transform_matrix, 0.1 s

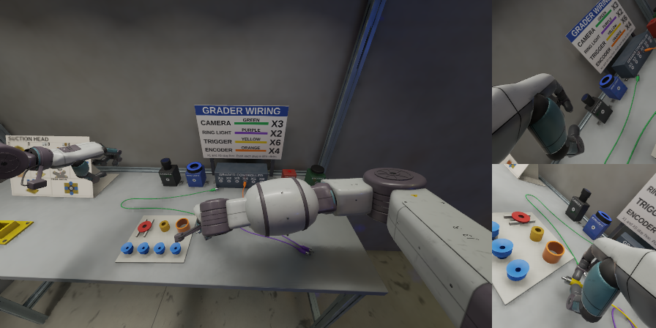R 555 175 918, 2 6 -100, 90 44 5, 0, tips 24 42 133, 28 69 135, 9 54 82. L 657 529 1120, 42 2 -91, -82 43 -37, 17, tips 24 -32 133, 25 -85 135, 8 -54 93. Base. Camera 188 4 1490, 82 3 -57, 4 -100 0
right matrix: -0.444 0.896 0.019 0.555 0.895 0.442 0.063 0.175 0.048 0.045 -0.998 0.918; gripper: 0.000; thumb: 0.024 0.042 0.133; index: 0.028 0.069 0.135; middle: 0.009 0.054 0.082
left matrix: -0.386 -0.823 0.417 0.657 -0.900 0.434 0.023 0.529 -0.200 -0.367 -0.909 1.120; gripper: 0.017; thumb: 0.024 -0.032 0.133; index: 0.025 -0.085 0.135; middle: 0.008 -0.054 0.093
base: 0.000 0.000 0.000

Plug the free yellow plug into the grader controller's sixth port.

right matrix: -0.295 0.950 0.102 0.566 0.951 0.282 0.125 0.154 0.090 0.134 -0.987 0.951; gripper: 0.001; thumb: 0.026 0.054 0.127; index: 0.029 0.059 0.129; middle: 0.009 0.054 0.079
left matrix: -0.386 -0.823 0.417 0.657 -0.900 0.434 0.023 0.528 -0.200 -0.366 -0.909 1.121
